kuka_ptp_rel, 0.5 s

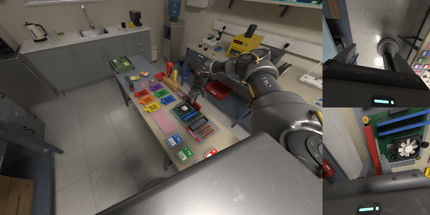R joints 90 47 -122 70 -60 10 106, 560 -488 86, 0 0 -100, -18 98 -1, 27. L joints -29 140 34 102 -73 39 135, 478 416 439, 0 0 -100, 0 -100 0, 110. Torso joints 867. Base. Camera 121 -30 699, 59 -25 -77, -39 -92 0

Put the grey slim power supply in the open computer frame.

R: PTP_REL {A1 4.71, A2 1.96, A3 0.56, A4 3.66, A5 -4.25, A6 0.12, A7 -1.69}
R: GRIP(26.0)
L: PTP_REL {A1 0.15, A2 -0.12, A3 -0.02, A4 0.15, A5 -0.05, A6 -0.03, A7 0.00}
